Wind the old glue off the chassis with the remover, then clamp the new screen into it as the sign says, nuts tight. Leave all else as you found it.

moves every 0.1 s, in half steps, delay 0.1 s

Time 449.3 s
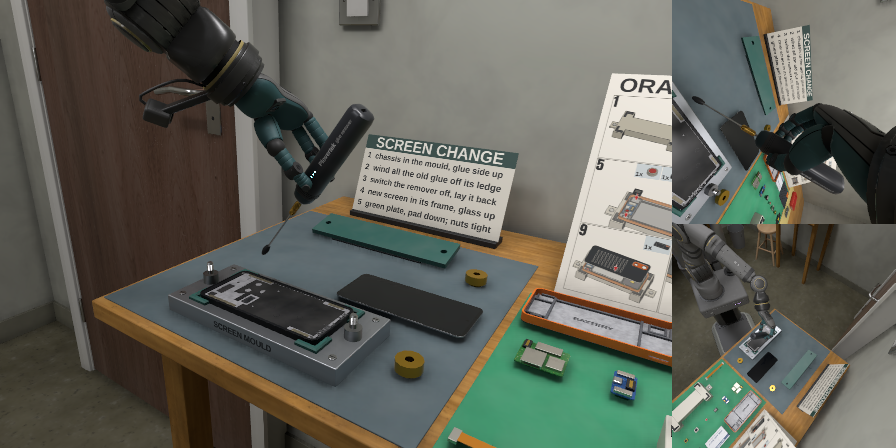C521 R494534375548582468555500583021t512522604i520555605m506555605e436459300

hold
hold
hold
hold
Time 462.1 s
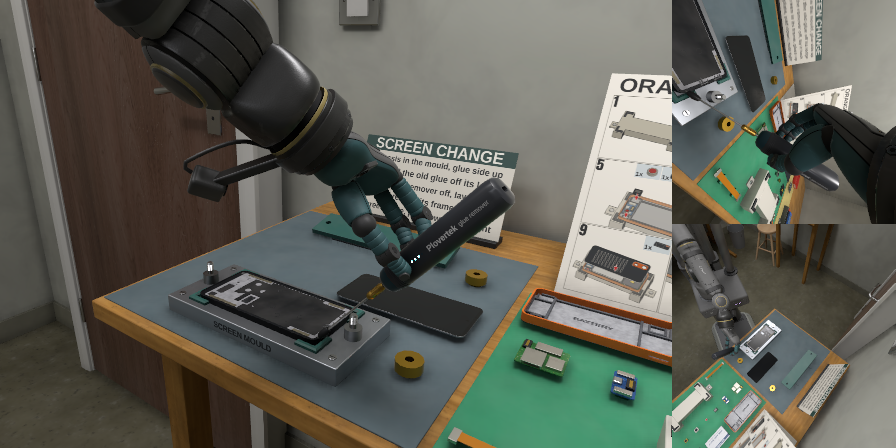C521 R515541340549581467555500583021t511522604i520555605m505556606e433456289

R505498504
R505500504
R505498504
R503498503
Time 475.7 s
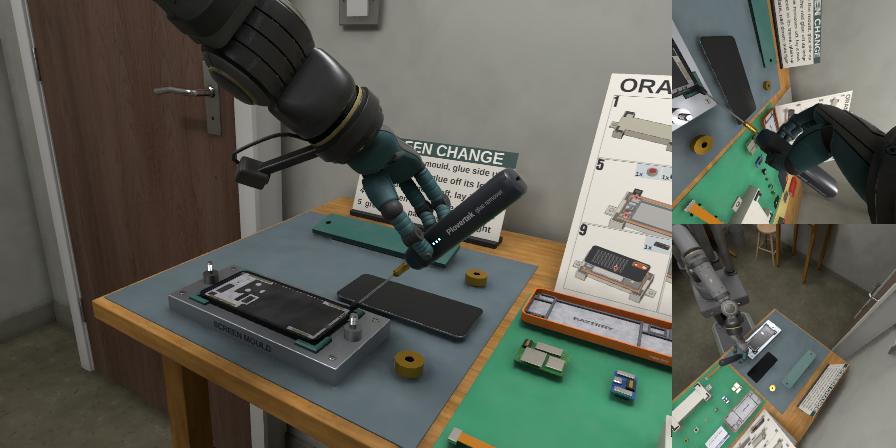C521 R521541350550580467555500583021t513522604i519555605m506555606e441459295

hold
hold
hold
hold
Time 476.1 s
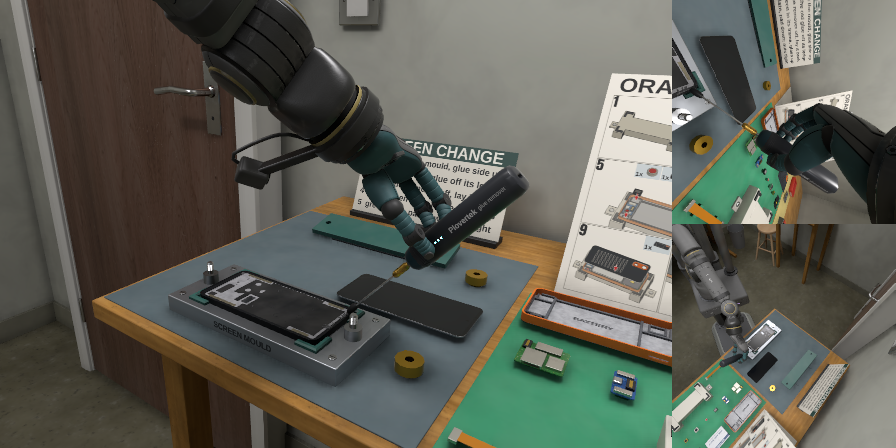C521 R521541350550580467555500583021t512522604i520555605m505556605e441459295

hold
R503498499
hold
hold
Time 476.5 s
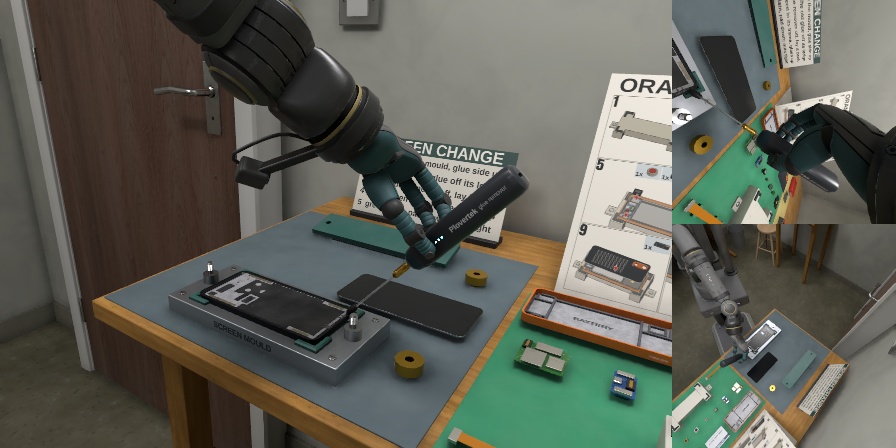C521 R522541350550580467555500583021t511522604i520555605m505556605e441459295

R500498500498500499500
hold
hold
R495494502
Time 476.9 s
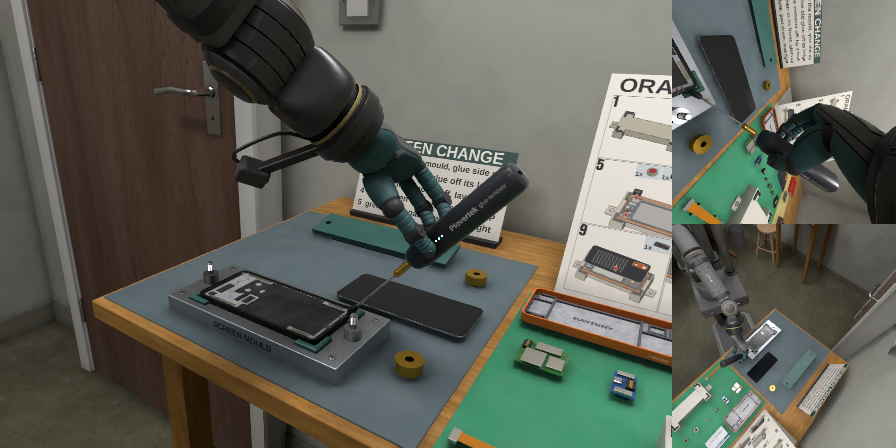C521 R521541350551579466555500583021t511522604i520555605m505556605e441459295

R491488505
R491480507
R496476505
R506472502
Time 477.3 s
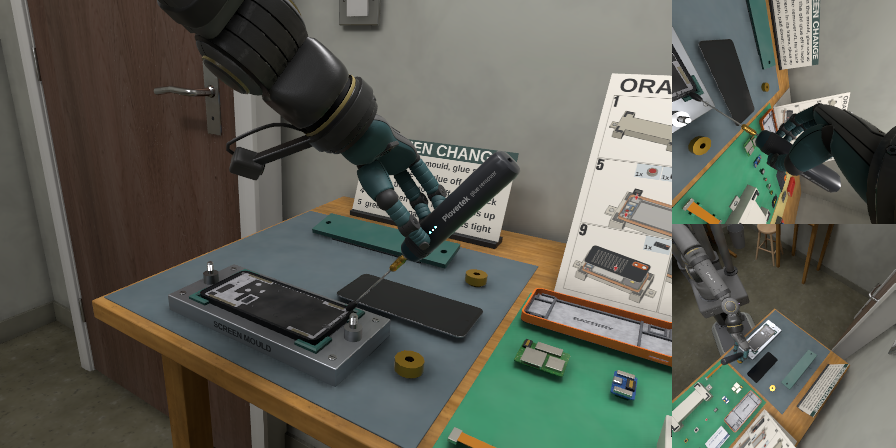C521 R520539351551579466555500583021t511522604i520555605m505556605e440458295

R514470502
R527474503
R533482505
R526492505
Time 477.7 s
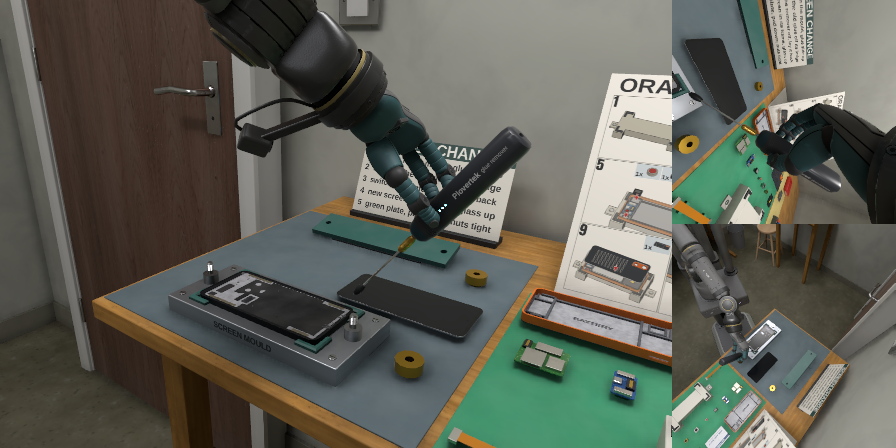C521 R523534352550579466555500583021t511522604i520555605m505556605e439458294

Rt502516495m500490496
hold
hold
hold
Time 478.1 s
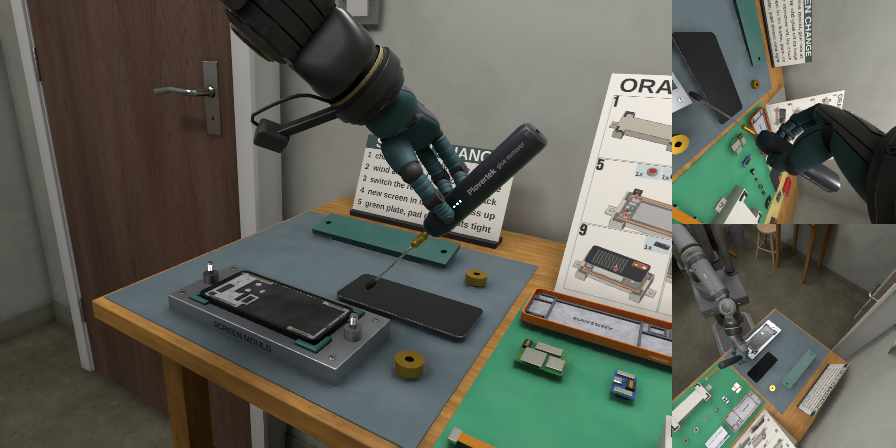C521 R525534352550579466555500583021t512522604i520555605m506555605e441459294

hold
hold
hold
hold
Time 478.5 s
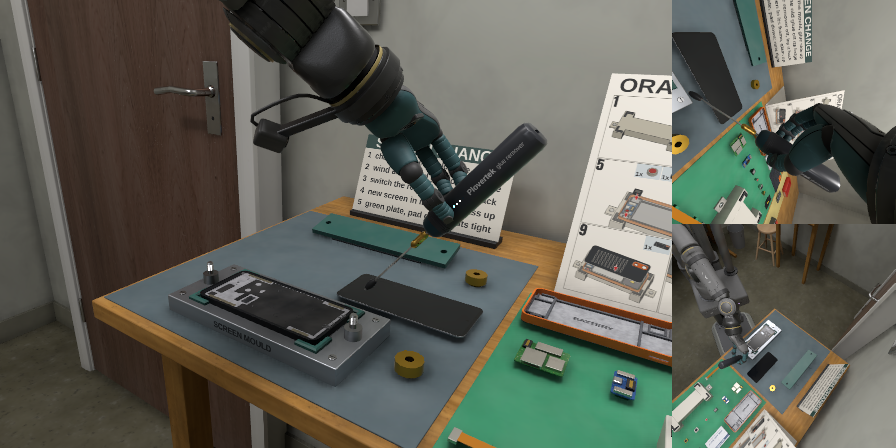C521 R525534352551579466555500583021t512522604i520555605m506555605e441459294

hold
hold
hold
hold
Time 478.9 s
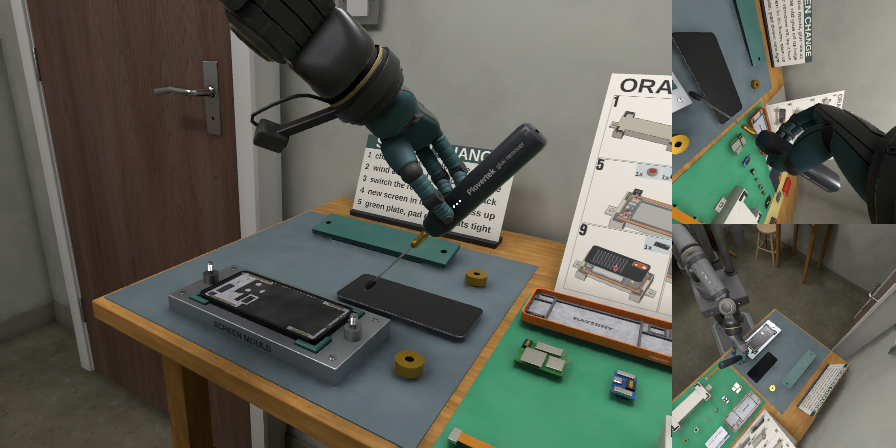C521 R525534352551579466555500583021t512522604i520555605m506555605e441459294

R484500491
R467504481
R448506473
R443506471
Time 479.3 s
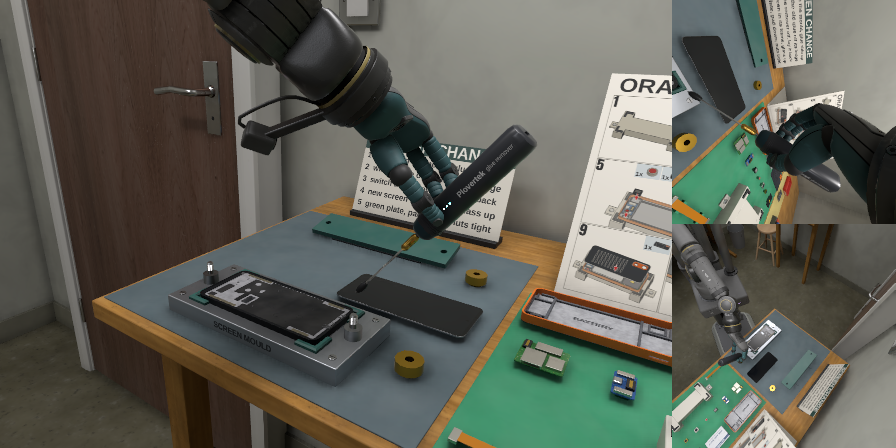C521 R522534351551579466555500583021t512522604i520555605m506555605e439458293

R444506474
R451506477
R466508483
R479510489
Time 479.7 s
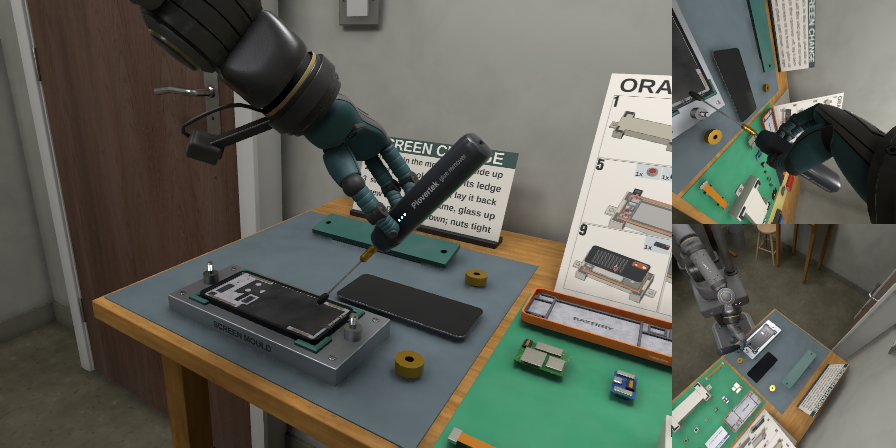C521 R512535346551579466555500583021t512522604i520555605m506555605e432455289

R492510494
Rt503516495
R507506494
R515508491
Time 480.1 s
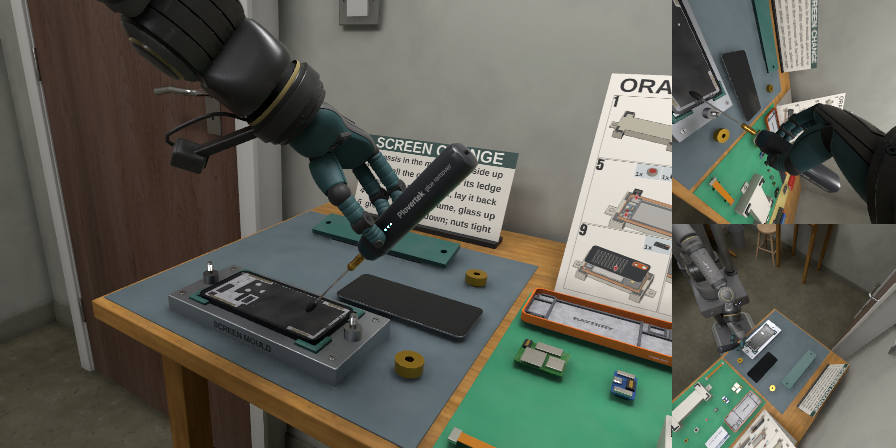C521 R510537345551579466555500583021t513522604i520555605m506555605e431455288

R518510488
R518510488
R518512488
R517512490t500517495
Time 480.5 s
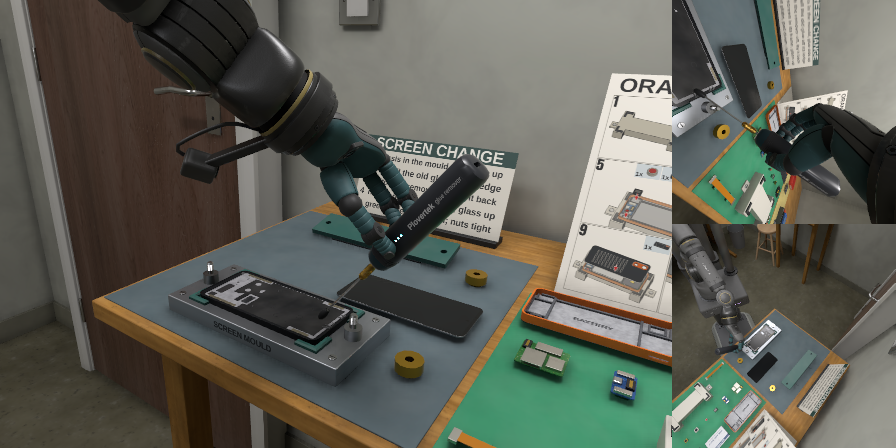C521 R513539343551579466555500583021t514522604i520555605m506555605e432455289

R517512490
R515510491
hold
hold
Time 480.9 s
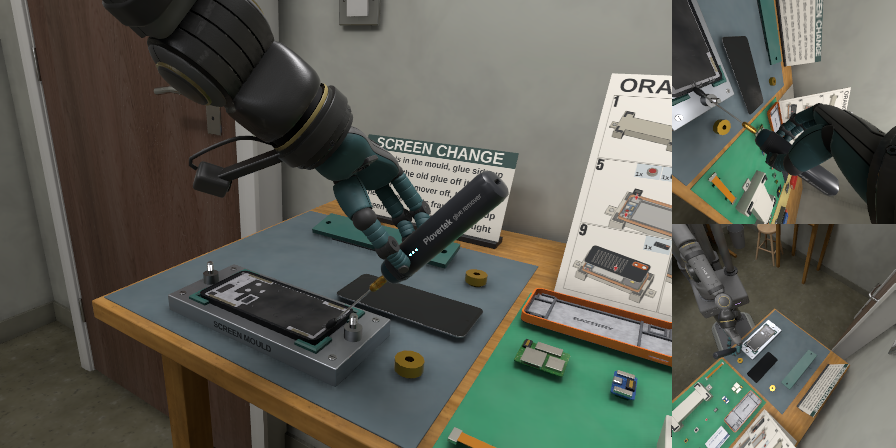C521 R515541342550579466555500583021t513522604i520555605m506555605e434456290

hold
hold
hold
hold
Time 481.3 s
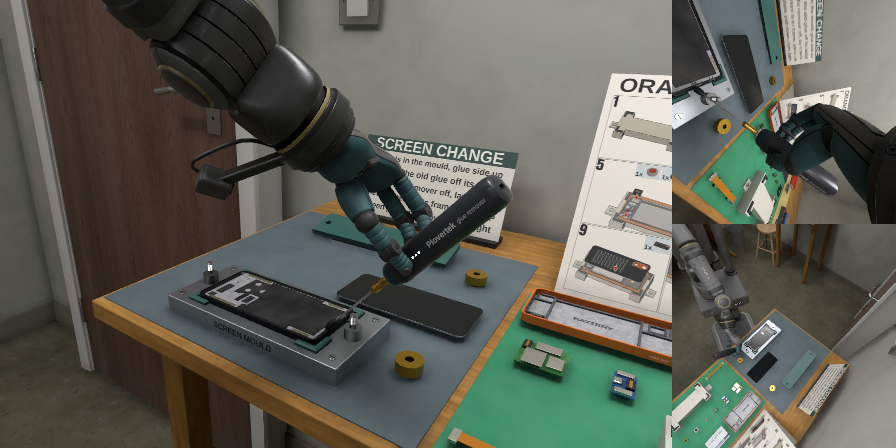C521 R516541342550579466555500583021t513522604i520555605m506555605e434456290

hold
hold
R502500501
R504500502
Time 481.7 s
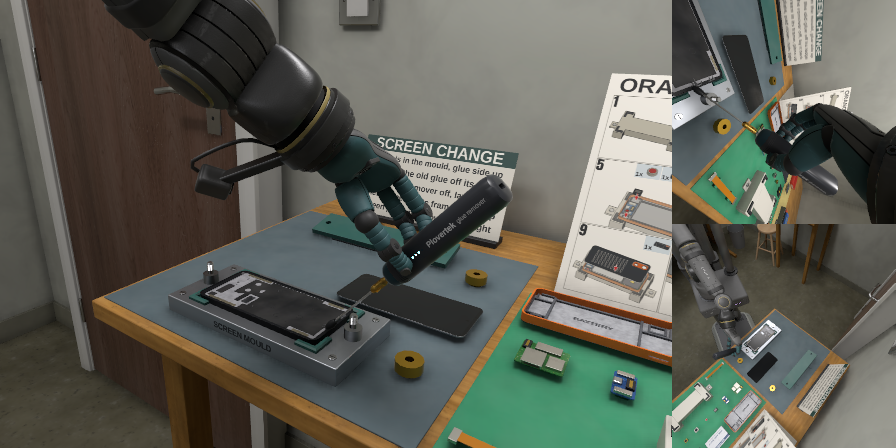C521 R516541342551579466555500583021t513522604i520555605m506555605e434456290

R503500503
R503500503t500516495
R503498503
R503498503
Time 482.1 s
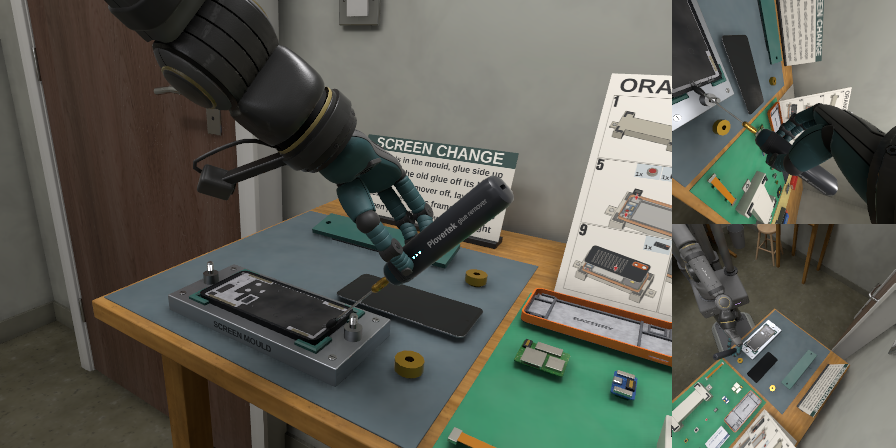C521 R516541342550579466555500583021t513522604i520555605m506555605e435456290

R506498502
R503500503
R504500502
R503500503
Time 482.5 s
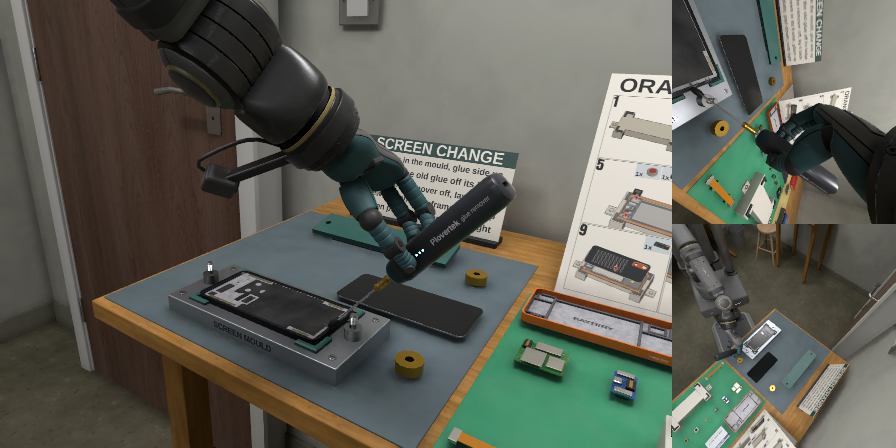C521 R517541343550579466555500583021t513522604i520555605m506555605e435456291

hold
R503500503
R503498503
R505498504
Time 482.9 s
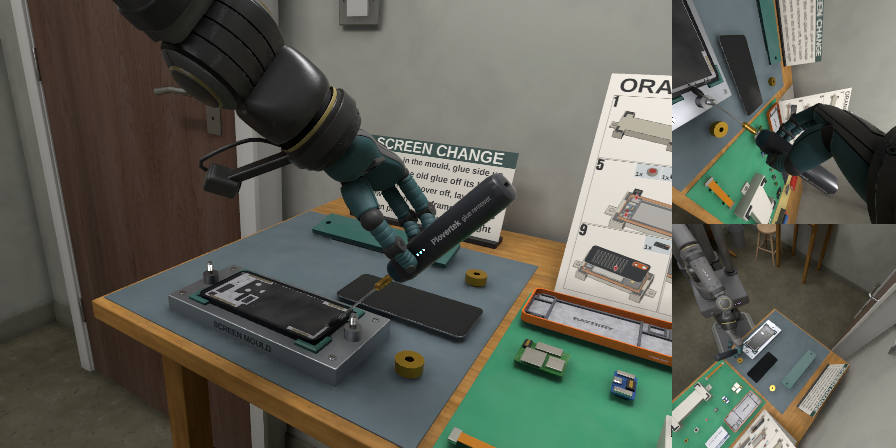C521 R517541343550579466555500583021t512522604i520555605m506555605e436456291

hold
R503500503
R503500503
hold
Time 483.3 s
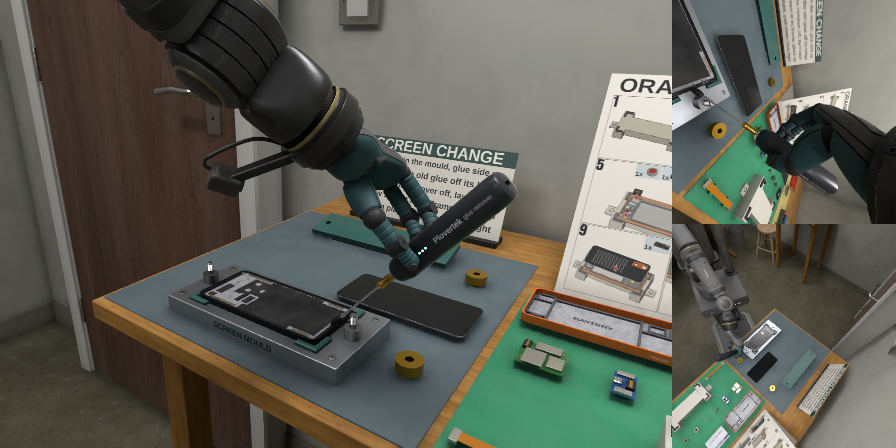C521 R517541344550579466555500583021t512522604i520555605m506555605e436457291

R504498502
R504498502
R505498504
hold
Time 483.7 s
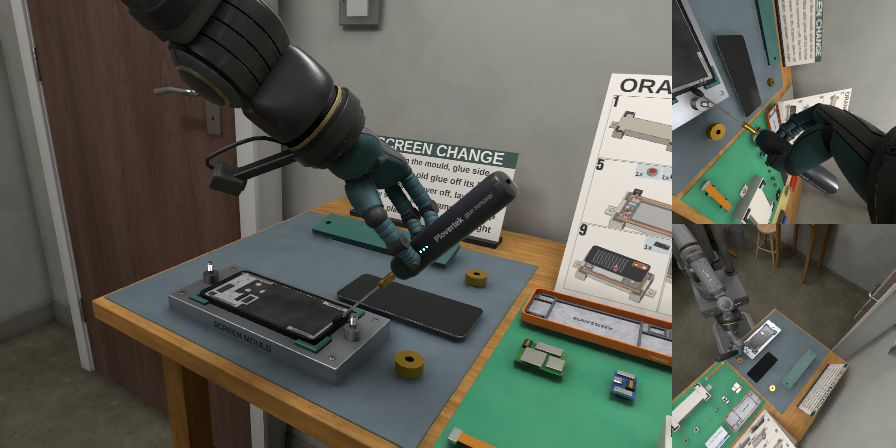C521 R518541345551579466555500583021t512522604i520555605m506555605e437457292

R503500503
R503500503
hold
R503498503
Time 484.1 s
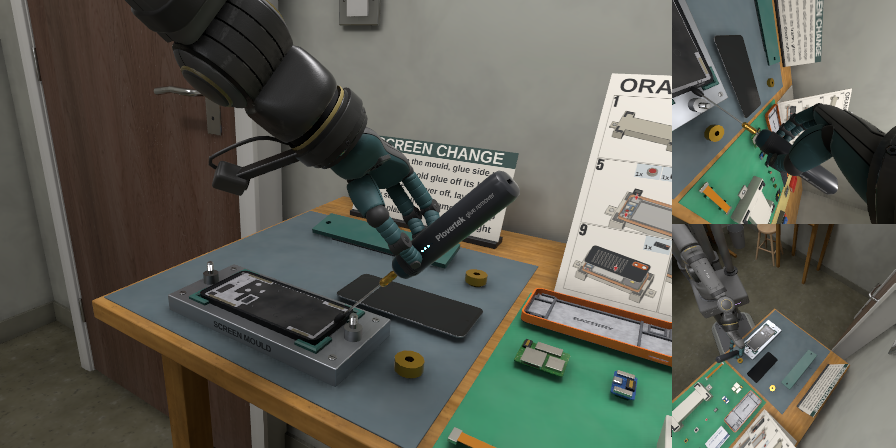C521 R518541345551579466555500583021t512522604i520555605m506555605e437457292

R504498502
R504498502
R504500502
hold
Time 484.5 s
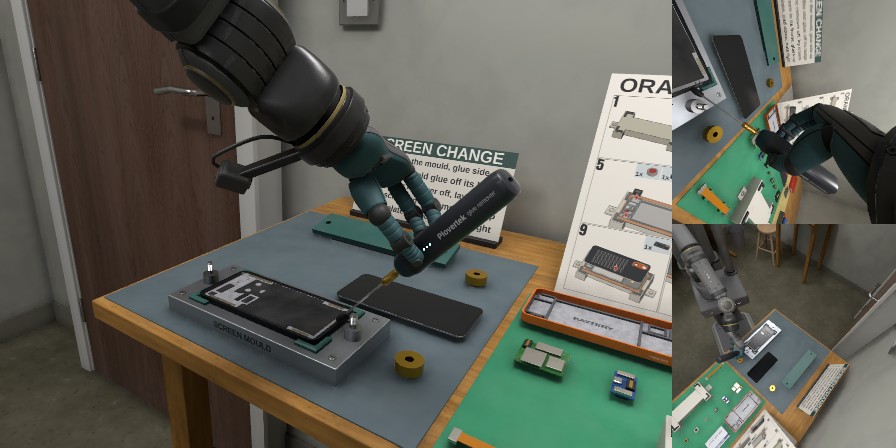C521 R519541346550579466555500583021t512522604i520555605m506555605e438457292

hold
hold
hold
hold
